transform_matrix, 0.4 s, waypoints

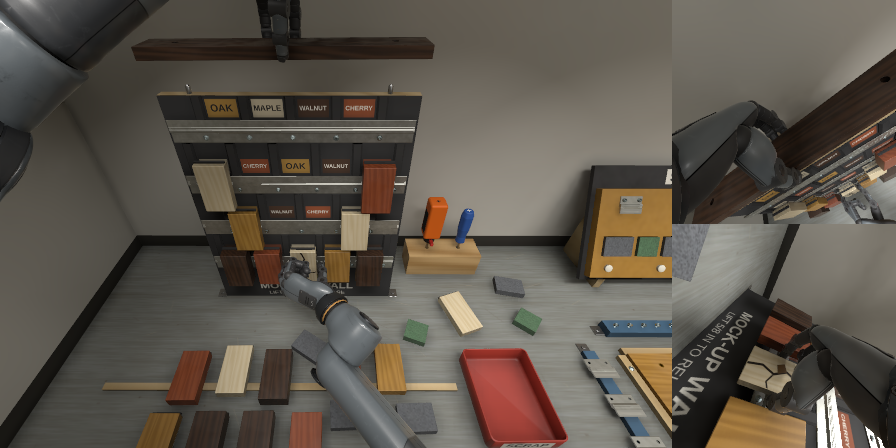R 624 72 142, 99 1 -15, 1 99 14, 36, tips 17 10 124, 27 82 125, 6 43 75, -13 40 66. L 661 73 579, 0 0 -100, -100 0 0, 52, tips 17 -11 123, 27 -80 125, 6 -80 125, -16 -80 121. Base. Head 0 40. Camera 136 0 677, 77 0 -64, 0 -100 0
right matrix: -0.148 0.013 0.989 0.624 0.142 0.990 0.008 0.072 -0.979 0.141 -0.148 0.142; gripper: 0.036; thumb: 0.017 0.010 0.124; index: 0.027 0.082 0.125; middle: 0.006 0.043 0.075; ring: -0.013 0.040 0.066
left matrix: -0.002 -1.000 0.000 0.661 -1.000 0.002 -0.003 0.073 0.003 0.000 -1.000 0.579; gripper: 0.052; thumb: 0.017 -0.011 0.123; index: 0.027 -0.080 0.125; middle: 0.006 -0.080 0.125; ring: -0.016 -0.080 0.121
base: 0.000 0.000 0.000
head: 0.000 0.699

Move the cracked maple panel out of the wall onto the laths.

right matrix: -0.148 0.014 0.989 0.624 0.142 0.990 0.007 0.072 -0.979 0.141 -0.148 0.142; gripper: 0.031; thumb: 0.017 0.014 0.124; index: 0.027 0.078 0.125; middle: 0.006 0.043 0.074
left matrix: -0.003 -1.000 0.000 0.660 -1.000 0.003 -0.003 0.073 0.003 0.000 -1.000 0.580; gripper: 0.037; thumb: 0.018 -0.038 0.118; index: 0.028 -0.065 0.123; middle: 0.005 -0.071 0.123; ring: -0.019 -0.076 0.120
